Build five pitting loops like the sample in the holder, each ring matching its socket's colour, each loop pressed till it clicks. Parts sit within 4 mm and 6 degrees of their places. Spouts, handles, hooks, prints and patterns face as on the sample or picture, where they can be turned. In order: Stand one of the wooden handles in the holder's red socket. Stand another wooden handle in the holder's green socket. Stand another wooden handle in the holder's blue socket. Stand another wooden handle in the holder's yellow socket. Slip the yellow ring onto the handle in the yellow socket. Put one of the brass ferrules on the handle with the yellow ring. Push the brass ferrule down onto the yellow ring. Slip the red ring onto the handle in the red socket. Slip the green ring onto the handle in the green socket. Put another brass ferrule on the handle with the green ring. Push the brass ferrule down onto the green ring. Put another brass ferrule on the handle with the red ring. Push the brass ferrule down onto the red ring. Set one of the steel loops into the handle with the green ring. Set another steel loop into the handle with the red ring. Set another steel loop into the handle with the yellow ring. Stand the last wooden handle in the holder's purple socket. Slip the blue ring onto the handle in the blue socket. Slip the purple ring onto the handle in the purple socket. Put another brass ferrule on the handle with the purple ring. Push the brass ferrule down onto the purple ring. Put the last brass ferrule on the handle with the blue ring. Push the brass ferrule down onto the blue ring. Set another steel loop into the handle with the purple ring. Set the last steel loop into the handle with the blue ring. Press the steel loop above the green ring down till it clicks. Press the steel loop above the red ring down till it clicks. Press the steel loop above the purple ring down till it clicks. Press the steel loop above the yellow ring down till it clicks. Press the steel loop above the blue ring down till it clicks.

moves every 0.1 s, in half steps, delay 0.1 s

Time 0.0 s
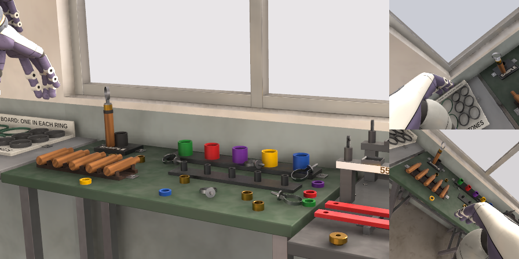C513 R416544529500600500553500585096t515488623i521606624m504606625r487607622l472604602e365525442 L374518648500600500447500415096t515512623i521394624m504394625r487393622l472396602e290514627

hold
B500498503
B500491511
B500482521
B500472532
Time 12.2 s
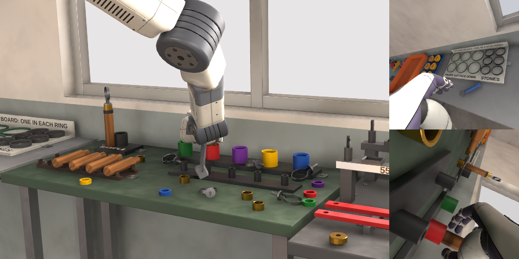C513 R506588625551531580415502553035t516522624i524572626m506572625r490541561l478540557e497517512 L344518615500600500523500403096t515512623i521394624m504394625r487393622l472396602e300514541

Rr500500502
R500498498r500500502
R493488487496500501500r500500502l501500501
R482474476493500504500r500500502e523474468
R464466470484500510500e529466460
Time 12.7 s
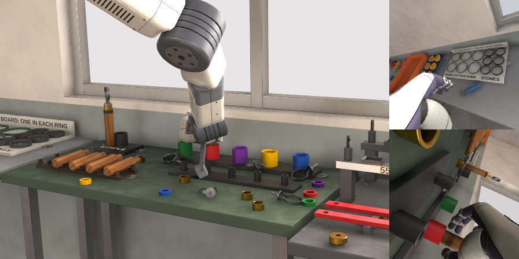C513 R505588624551532580415502553035t516522624i524572626m506572625r490541564l478540558e497517511 L344518616500600500523500403096t515512623i521394624m504394625r487393622l472396602e300514541

R448466472475500516500r500499501l500499501e525468461
R434472482468500520500r500499501e510490465
R425478490465500523500e490520467
R423486497465500523500e474544480
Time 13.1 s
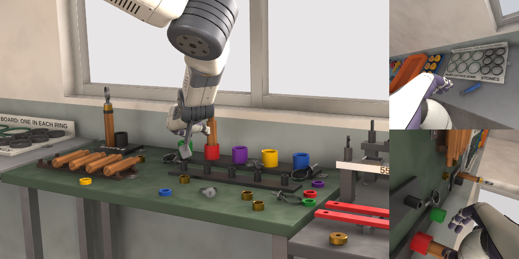C513 R496582618547549574415502552035t516522624i524572626m506572625r490540566l479539560e502512503 L344518615500600500523500403096t515512623i521394624m504394625r487393622l472396602e300514541

R420492501465500523500e471544499
R423498507464502521500e475534523
R424500511464500521500e479522540
R422504511465500523500e482516550
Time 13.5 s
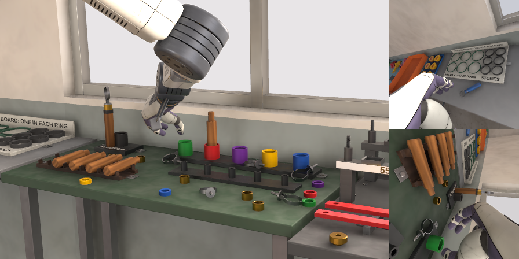C513 R480581618538572559415502553035t516522624i524572626m506572625r490540566l479539560e496520502 L344518615500600500523500403096t515512623i521394624m504394625r487393622l472396602e300514541

R421504514465500523500
R423506513465500523500
R425506514465500523500
R423508515465502523500
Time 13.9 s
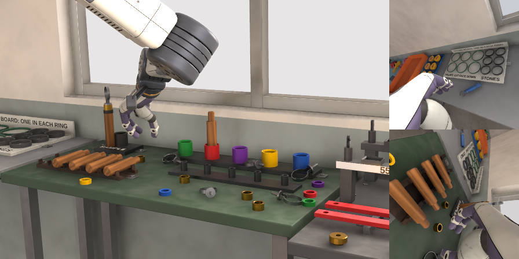C513 R464582620525589539415501552035t516522624i524572626m506572625r490540566l479539560e492523513 L344518615500600500523500403096t515512623i521394624m504394625r487393622l472396602e300514541

R421506515465502523500
R423506515465500523500
R425508514464500521500
R423508515465500523500
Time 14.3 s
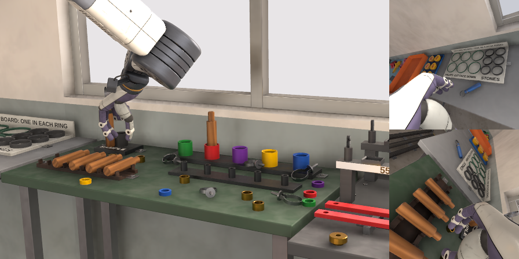C513 R448584622510598516415500553035t516522624i524572626m506572625r490540566l479539560e484526526 L344518616500600500523500403096t515512623i521394624m504394625r487393622l472396602e300514541

R423510515465500523500
R423512515465500523500
R426514516466500521500
R430514515468500520500
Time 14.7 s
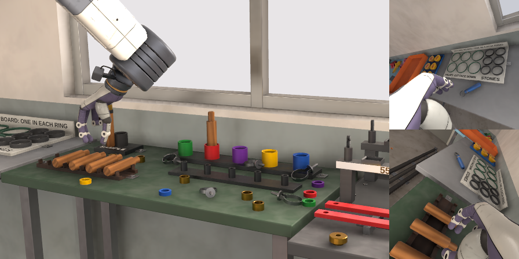C513 R432586624494599491415500553035t516522624i524572626m506572625r490540566l479539560e472529539 L344518615500600500523500403096t515512623i521394624m504394625r487393622l472396602e300514541

R439516511471500517500
R454520507479502514500
R470522505486502510500
R486514503493500504500
